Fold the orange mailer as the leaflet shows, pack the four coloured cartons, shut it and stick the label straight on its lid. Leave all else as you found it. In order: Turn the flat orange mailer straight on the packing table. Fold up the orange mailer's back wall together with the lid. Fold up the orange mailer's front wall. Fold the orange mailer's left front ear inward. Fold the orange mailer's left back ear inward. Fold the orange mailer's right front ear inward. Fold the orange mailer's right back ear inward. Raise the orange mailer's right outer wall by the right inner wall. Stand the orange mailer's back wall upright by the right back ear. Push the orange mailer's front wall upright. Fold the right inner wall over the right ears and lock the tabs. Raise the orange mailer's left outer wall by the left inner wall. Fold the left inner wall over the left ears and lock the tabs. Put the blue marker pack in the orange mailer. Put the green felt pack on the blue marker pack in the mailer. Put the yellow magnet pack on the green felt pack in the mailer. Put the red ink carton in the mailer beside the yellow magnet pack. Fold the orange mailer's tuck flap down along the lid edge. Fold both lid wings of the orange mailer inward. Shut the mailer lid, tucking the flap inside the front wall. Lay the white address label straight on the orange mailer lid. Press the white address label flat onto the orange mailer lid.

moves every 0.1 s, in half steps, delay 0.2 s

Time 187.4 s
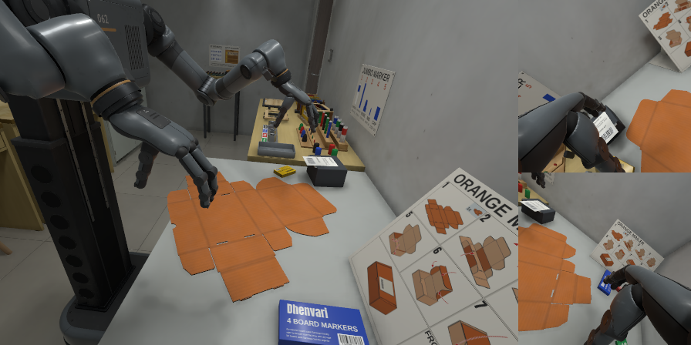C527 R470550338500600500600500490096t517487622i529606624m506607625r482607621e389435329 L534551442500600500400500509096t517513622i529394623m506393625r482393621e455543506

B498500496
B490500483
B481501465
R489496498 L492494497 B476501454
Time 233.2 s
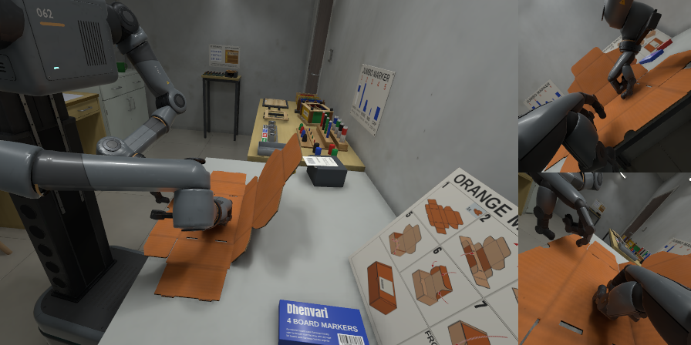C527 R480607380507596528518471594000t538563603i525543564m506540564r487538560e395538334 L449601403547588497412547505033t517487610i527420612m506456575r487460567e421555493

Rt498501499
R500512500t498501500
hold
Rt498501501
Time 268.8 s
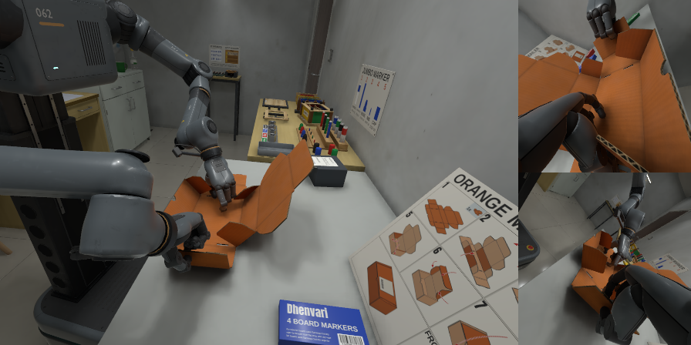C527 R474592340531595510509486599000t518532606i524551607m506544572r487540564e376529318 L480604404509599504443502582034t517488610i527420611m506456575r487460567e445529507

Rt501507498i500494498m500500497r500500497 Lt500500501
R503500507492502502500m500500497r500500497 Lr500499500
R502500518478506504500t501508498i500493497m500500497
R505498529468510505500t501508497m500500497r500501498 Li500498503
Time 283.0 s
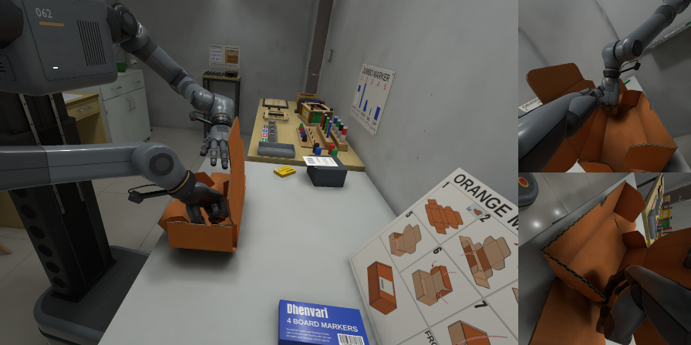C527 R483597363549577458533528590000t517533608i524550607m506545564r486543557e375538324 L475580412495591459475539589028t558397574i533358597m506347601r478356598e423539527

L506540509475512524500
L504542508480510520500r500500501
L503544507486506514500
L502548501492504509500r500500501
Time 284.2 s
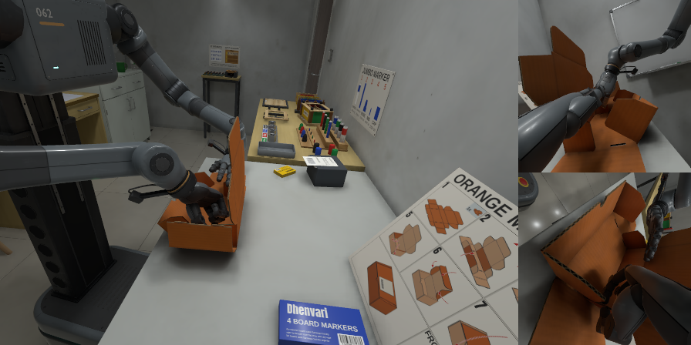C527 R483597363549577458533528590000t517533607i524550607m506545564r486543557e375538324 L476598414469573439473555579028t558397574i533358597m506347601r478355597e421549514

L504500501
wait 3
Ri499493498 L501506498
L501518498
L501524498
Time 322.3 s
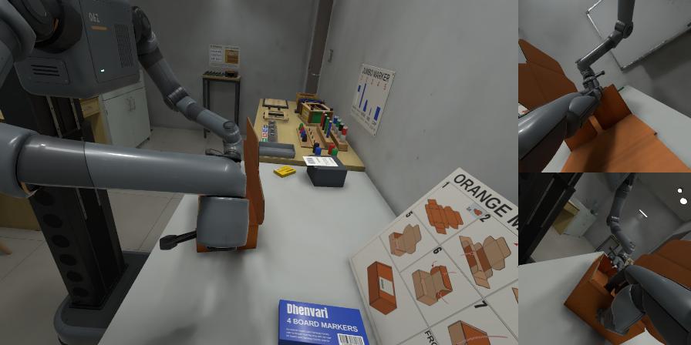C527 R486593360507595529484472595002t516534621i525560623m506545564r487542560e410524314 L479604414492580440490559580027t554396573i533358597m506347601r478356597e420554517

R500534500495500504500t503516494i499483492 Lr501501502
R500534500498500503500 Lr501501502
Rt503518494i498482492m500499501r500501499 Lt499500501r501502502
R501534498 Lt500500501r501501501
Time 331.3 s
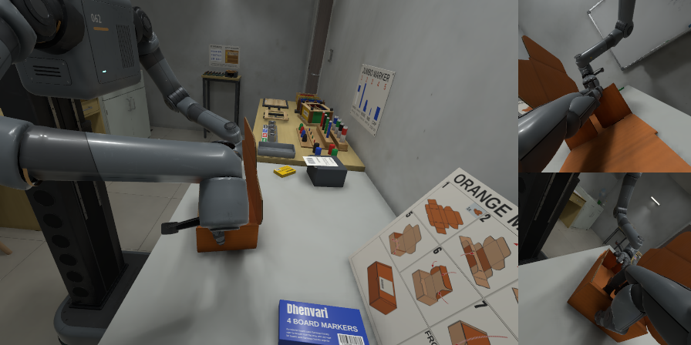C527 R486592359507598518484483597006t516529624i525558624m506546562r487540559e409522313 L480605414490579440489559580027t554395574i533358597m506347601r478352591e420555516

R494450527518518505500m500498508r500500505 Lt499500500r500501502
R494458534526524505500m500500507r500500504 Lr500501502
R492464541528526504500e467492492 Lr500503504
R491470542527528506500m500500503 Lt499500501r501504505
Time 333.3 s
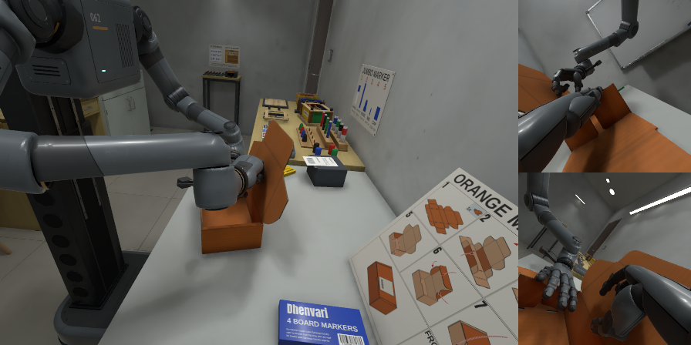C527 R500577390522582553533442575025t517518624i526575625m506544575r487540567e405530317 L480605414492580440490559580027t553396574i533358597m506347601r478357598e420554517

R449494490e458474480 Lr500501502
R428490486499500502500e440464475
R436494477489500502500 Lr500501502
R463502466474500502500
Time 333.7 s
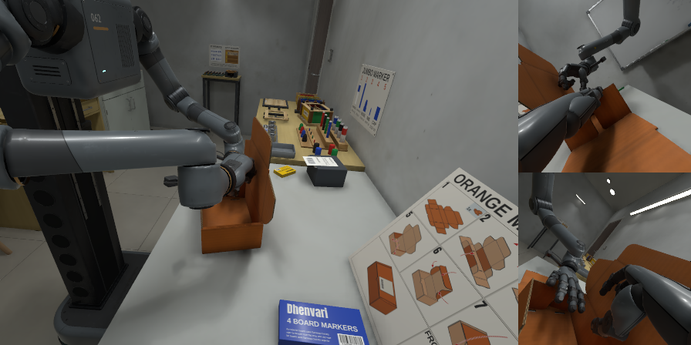C527 R493576388522582553534443575025t517518624i526575625m506544575r487540567e400526314 L480605414491580440490559580027t553396574i533358597m506347601r478355596e420555516

R484510458466500504500r500500499
R489512455463500505500 Lr500501501
R490512453462500503500 Lr500502502
R490510453462500503500 Lr500501501
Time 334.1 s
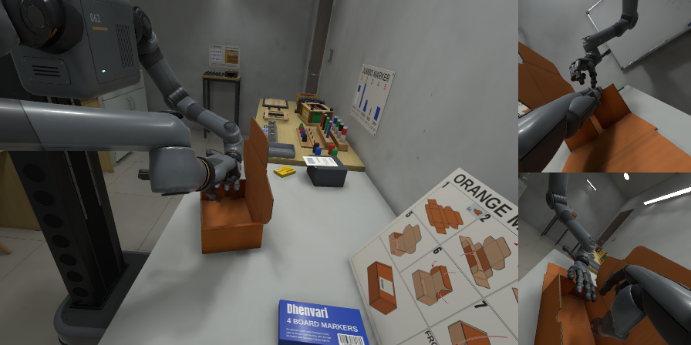C527 R484577378520592533535461585025t517518624i526575625m506544575r487540567e394509307 L480605414492580440490559580027t553396574i533358597m506347601r478355596e420555517

R495506468474500502500 Lr500502502
hold
hold
R508524496488506507500 L501514503
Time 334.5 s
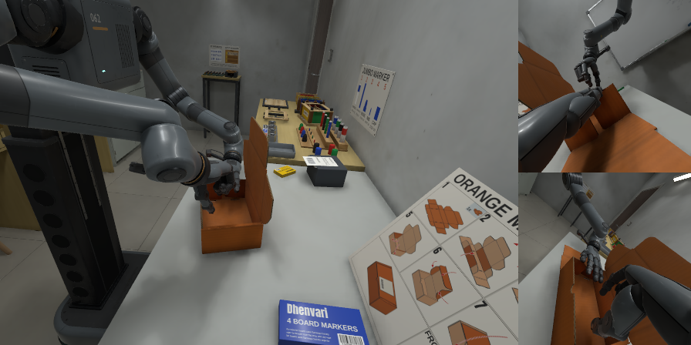C527 R482578371519597516535478591025t517518624i526575625m506544575r487540566e395499305 L480605414491580440490559580027t552395574i533358597m506347601r478356597e420555517

R513542494480512513500
R519546496478514512500e530524505
R517546497479512510500e526532508
R512546496483510508500
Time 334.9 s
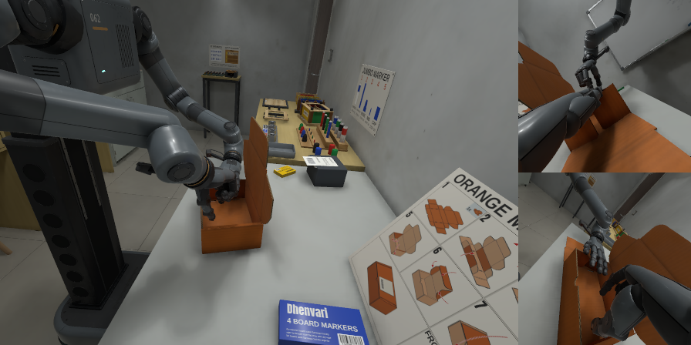C527 R484584370514599506541489590025t517518624i526575625m506544575r487540566e398501306 L480605414491580440490559580027t552395574i533358597m506347601r478356597e420555517

R509544497489508505500 Lr500500501
R506544499
R503544499
R501544498 Lt500500499r500501501
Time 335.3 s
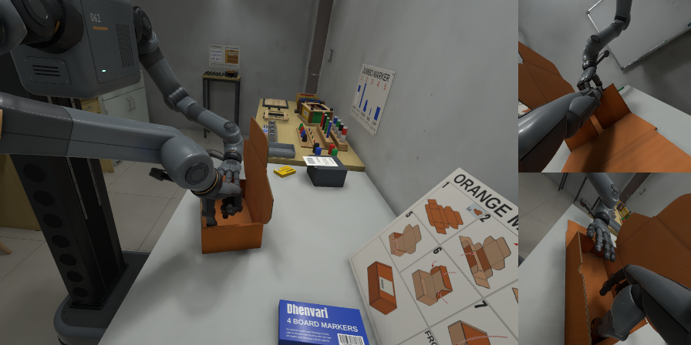C527 R486594369508599494547501588025t517518624i526575625m506544575r487540566e403508307 L480605414492580440490559580027t552396574i533358597m506347601r478355596e420555516

R501540498 Lr500502502
R503524499
R503510499 Lt502500500
Ri500501501 Lt504501500r500502502
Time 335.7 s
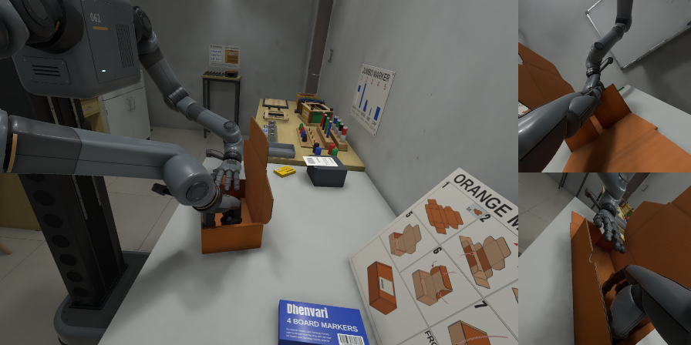C527 R486602369509599495547501588025t517518624i526574624m506544575r487540566e403514309 L480604414492580440490559580027t552395573i533358597m506347601r478355597e420554517

Ri500502501 Lt502500500r500501501
Lr500500499
R501512496i500503501 Lt500500501r500500499
R502516497 Lt499500501r500500498
R501518496i501504501 Lt498500501r500500498
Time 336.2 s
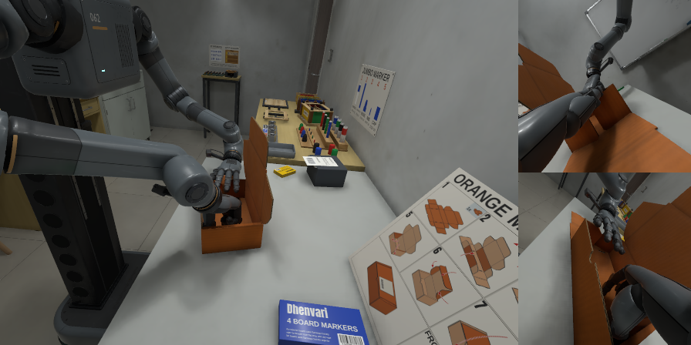C527 R486602369509599495547500588024t517518624i526573625m506544575r487540566e403515309 L480604414493580440491559580027t555395573i533358597m506347601r478357598e420554517

R501520496 Lt499500500r500500498
Ri501506501 Lt499500500r500500497
Ri501507501 Lr500499496
R500522493 Lr500498495
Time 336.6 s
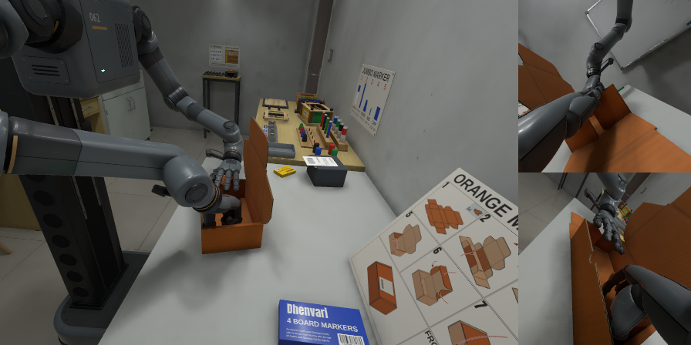C527 R486602370510599496547499588023t517518624i526572624m506544575r487540566e403515309 L480604414493580440490559580027t553396574i533358597m506347601r478356598e420554517

Ri501508501 Lr500500497
Ri501509502 Lr500500498
Ri501509502
Rt499500500i501510502 Lr500499502
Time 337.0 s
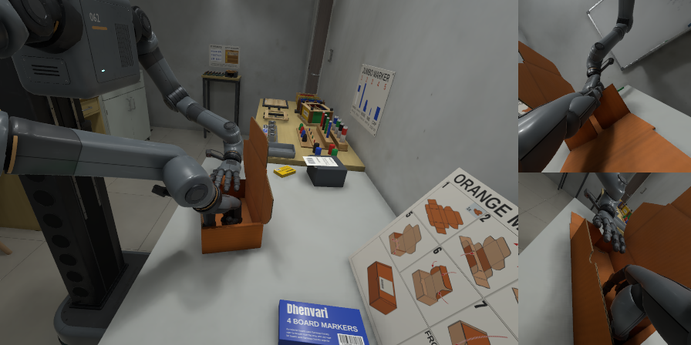C527 R486602370510599496547499588023t517518623i526572624m506544575r487540566e403515309 L479605414491580440489559580027t553395574i533358597m506347601r478355594e420555516

L506512492r500501504
Ri501511501 L507512483r500501503
R501522496 L507512478r500501502
Ri501512501 L507514478r500501502
Ri501512502 L507514483
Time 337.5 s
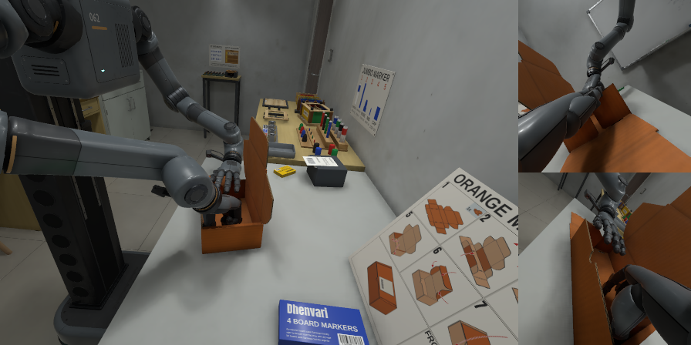C527 R486602370510599496547499588024t516518623i526572624m506544575r487540566e403515309 L480605412491580440489559580027t553395574i533358597m506347601r478355595e421555514

Rt501500500i501513502 L506514487
L506514492t499500501r500502503
L503512495
Ri501514501 L502508497
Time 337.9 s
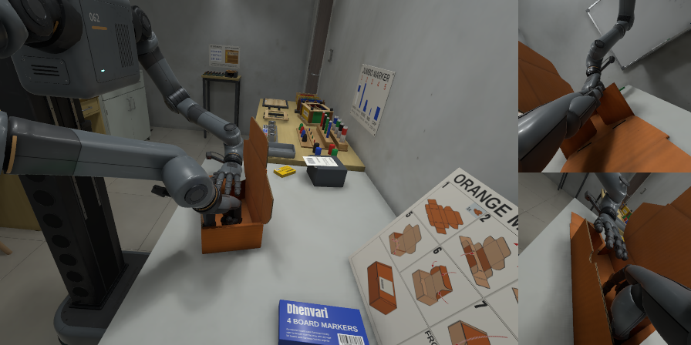C527 R486602370510599496547499588023t516518623i526572625m506544575r487540566e403515309 L481605409491580440489559580027t554396574i533358597m506347601r478355596e422555513

Ri502515501 L501504498
L503490499
R501520496i502516501 L503474499504498501500
L498462511512492496500t502500500r500499499
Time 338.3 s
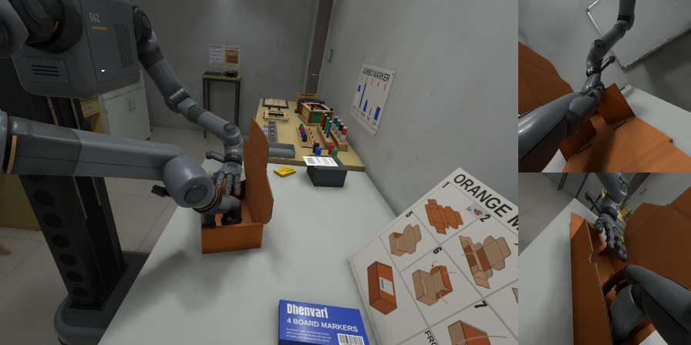C527 R486602370510599496547499588023t517518623i526572625m506544575r487540566e403515309 L481604409491580440489559580027t555396575i533358597m506347601r478356598e422555513

Ri502516501 L491458525519486493500t504500499
L483456532521482490500t502500499
Rt499499500i501516501 L482454534523480487500t502500500r500500499
Ri502517501 L483456539525482488500
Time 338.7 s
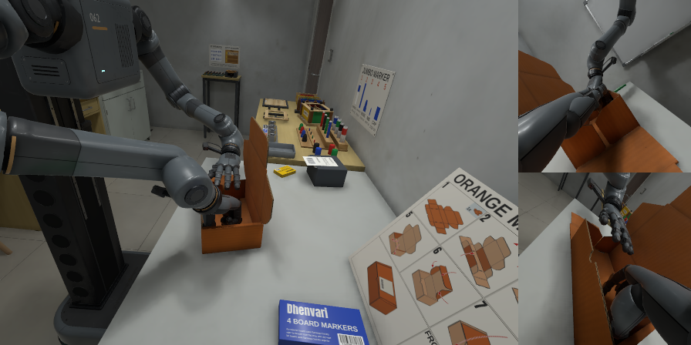C527 R486602369509599496547499588024t517518623i526573625m506544575r487540566e403515309 L480597411496585447486552584027t556396574i533358597m506347601r478356598e421552521

L487458552527484489500
L491466571531490489500t501500500
L493472587534494492500
Ri502518501 L493474594535498494500
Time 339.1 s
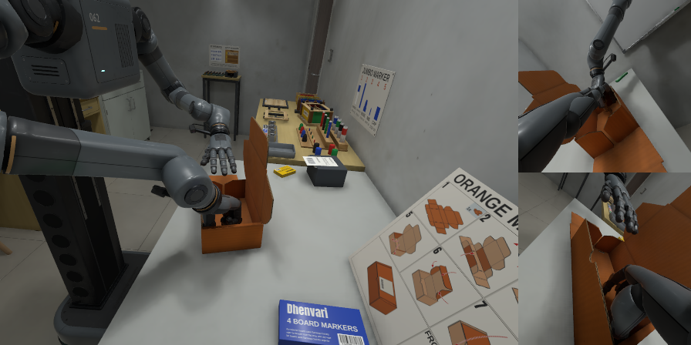C527 R486602369510599496547499588024t517518623i526574625m506544575r487540566e403515309 L476588421511593464479537590028t558397574i533358597m506347601r478356597e412549530

L495476590533498493500t497499500
L498486557521500497500
Ri502519501 L503498521509500501500
Lt499500500
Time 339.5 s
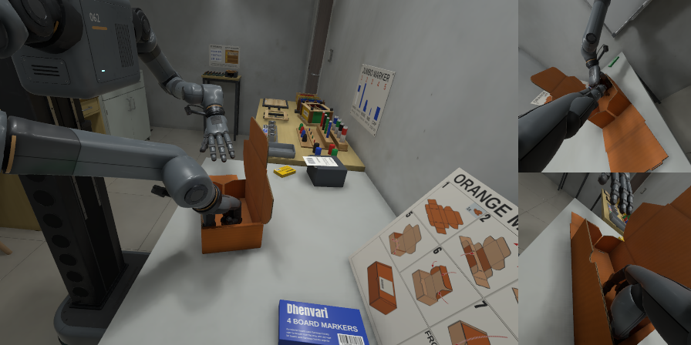C527 R486602369510599496547499588024t517518623i526574625m506544575r487540566e403515309 L473581441518598488477516596029t560397574i533358597m506347601r478356597e407541541

Lt501500500
R501520498
Rt500499500i502520500
R501518498 L506504499
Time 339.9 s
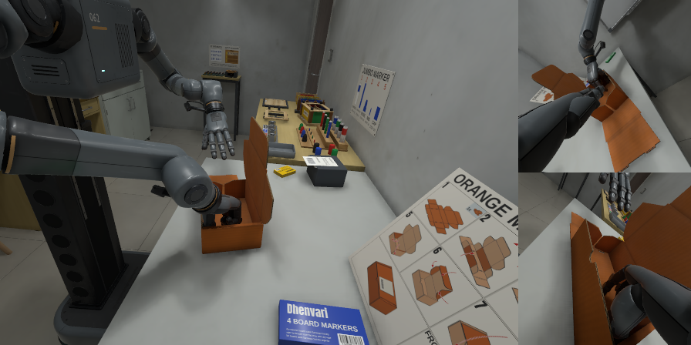C527 R486602369510599496547499588024t517518623i526574625m506544575r487540566e403515309 L473581444518598492477513596028t558397574i533358597m506347601r478356597e407540542

hold
L506504499
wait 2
L504502501
Lt503502501i500501502m500501502
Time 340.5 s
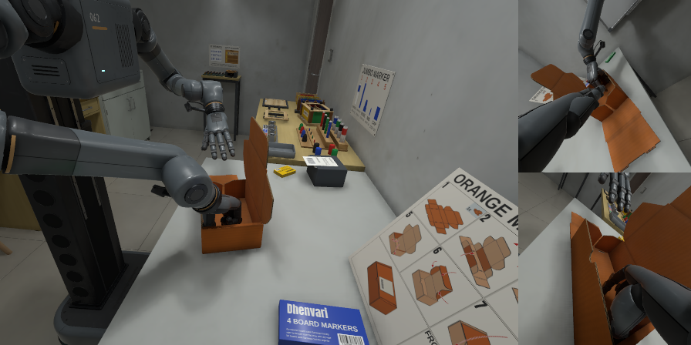C527 R486602369510599496547499588025t517518624i526576625m506544575r487540566e403514309 L473581444518598491477513597028t558397574i533358597m506347601r478356597e408540542

Ri501517500 Lt517516510i499509510m500522517r501508508
Lt521545528i497520518m500568522r505547523
Ri501516500 Lt502574543i497528521m500600491r508590505
Lt461590541i497526517m500581460r507590467
Rt499499500 Lt444572524i498519510m500542453r504555449
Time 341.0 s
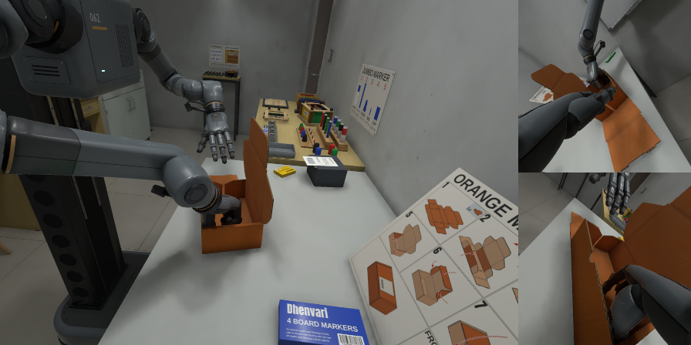C527 R486602369510599496547499588025t517518624i526576625m506544575r487540566e403514309 L473581444518598492477513597024t577422591i532371610m506393625r481384616e408540542

Lt452545506r501517462
Lt475523497r500502486
Ri502515500 Lt489511497m500501497
L504504501t495494500i499510502r500500499
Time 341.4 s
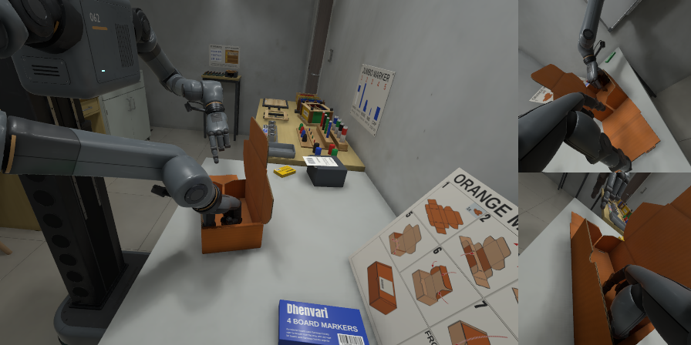C527 R486602369510599496547499588026t517518624i526576625m506544575r487540566e403515309 L473581444518598492477513597064t524506624i529394623m506456577r487460569e408540542

Ri501514500 L505508503500498500500t497489501i498515502m500500499
L503514507499494502500t499490501i499515499
R501518498t500502500i501504501 L504516508497494501500t500491499i499511494
Rt500506499i500496500m500500498r500500499 L504512508497496501500t500490493i499511487
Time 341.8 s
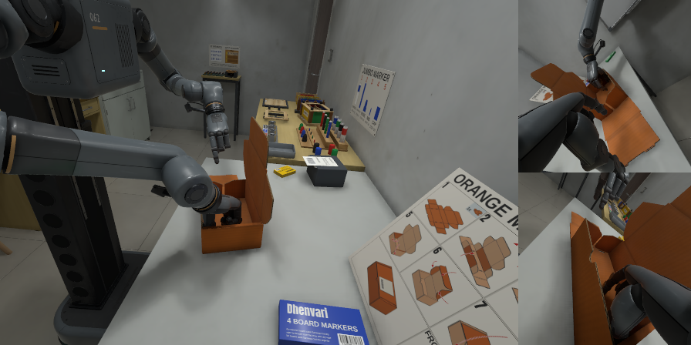C527 R486602369510599495547500588026t517517624i526576625m506544575r487540566e403515309 L474582444518598492476513596055t517503624i528406625m506457575r487460567e407540542

Rt500510499i499491499m500500497r500500497 Lt500487486i499511486
Rt500498500i500500501m500500501r500500501 L503504499t500489485i499510490
R498518492i500503501m500500502 Lt500491490i499510496
R497520491t500493501r500500502 Lt500490496i499509499
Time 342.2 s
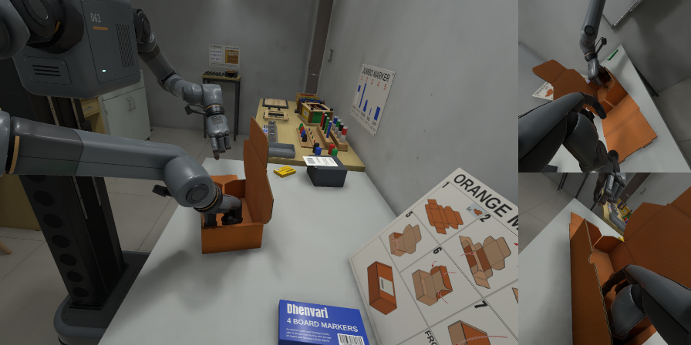C527 R486602370509599496547499588017t517524623i526572624m506544573r487540565e403515309 L474584446518598491473514595030t517487612i527424610m506456575r487460567e405540543

Rt500495500i500505501 Lt500490499i499505500
R498522492 Lt500496500i500503500
Rt500496500i500505501 L502500497
Lt500500499
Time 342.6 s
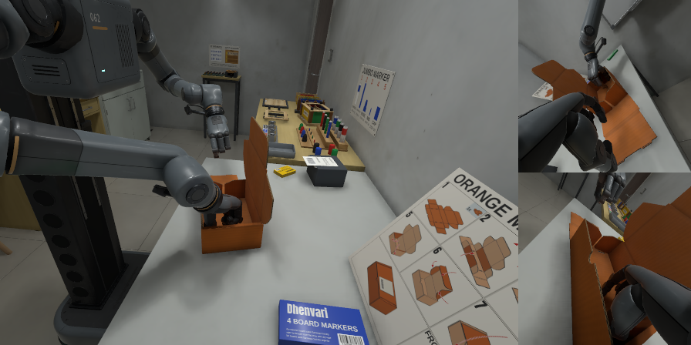C527 R486602370510599496547499588024t517518623i526573624m506544575r487540567e403515309 L474584446518598491473514595017t517477608i526431609m506456575r487460567e405540543

Rt500498501i500506502 Lt500498500i500501500
Lt500498500
Rt500499501i500506502 Lt500499500i500503499m500500499r500500499
Ri501507501 Li500500499m500499500
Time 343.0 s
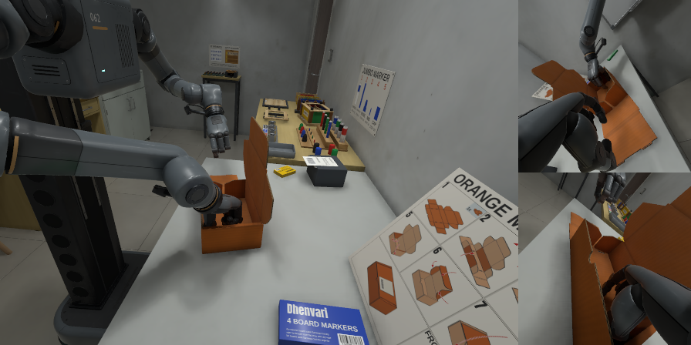C527 R486602370510599496547499588026t517516624i526573625m506544575r487540567e403515309 L473584445518598491473514595014t517475608i526433609m506456575r487460567e405540542

R498522492 L503510499t500499500i500499500
L503522499m500500501
R499522494t501500499i501507501 L503530499
Ri501507501 L503530502
L503530502
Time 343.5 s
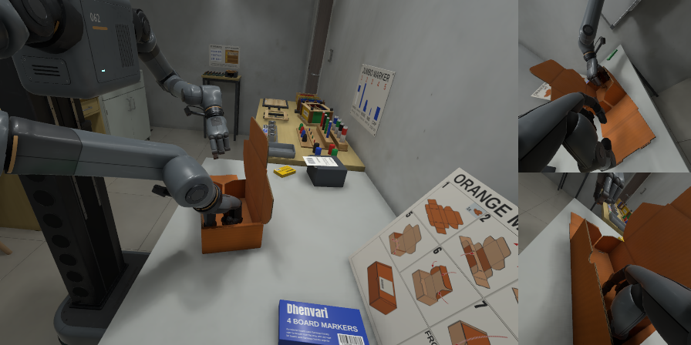C527 R486602370510599496547499588025t517517624i526574625m506544575r487540567e403515309 L473586445518598491473514595014t517475608i526433609m506456575r487460566e404540542

Rt500501500i501508501 L503530502
L503530502
L503528499
Ri501509501 L503530499
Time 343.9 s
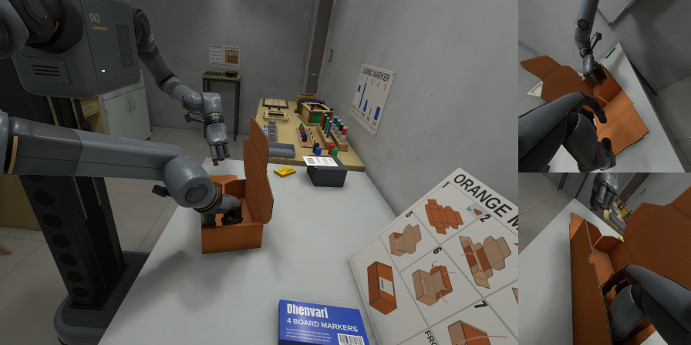C527 R486602370510599496547499588025t517517623i526574625m506544575r487540567e403515309 L473592446518598491473514595013t517474608i526433609m506456575r487460566e403541541

L502530501
R499520494t499500500i501509502 L503530502
Ri501509502 L503528502
Rt499500500 L503520502
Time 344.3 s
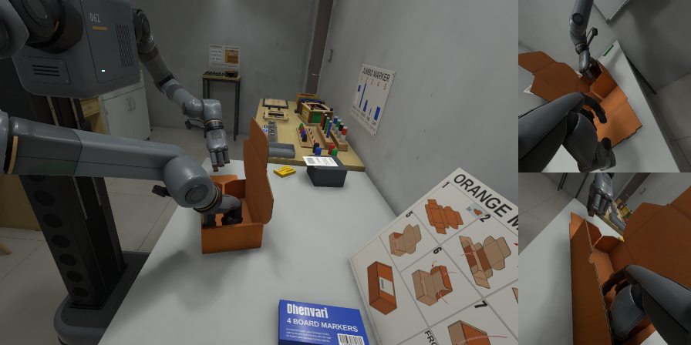C527 R486602370510599496547499588025t517518623i526574624m506544575r487540567e403515309 L473598446518598491473514595013t517474608i526433609m506456575r487460566e402543540

Ri501510501 L503510499
hold
hold
Ri501511501
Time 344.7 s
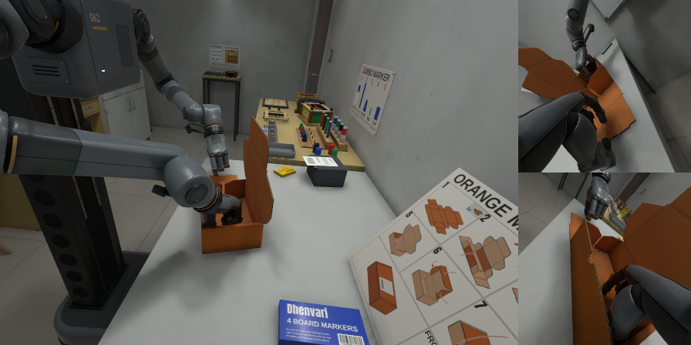C527 R486602370510599496547499588025t516518623i526574625m506544575r487540567e403515309 L473602447518598491473514595013t517474608i526433609m506456575r487460566e402543540

hold
hold
L504502501
hold
hold
Ri501512500
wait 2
L504506501
Rt501500500 L504510501500498500500
L504512501
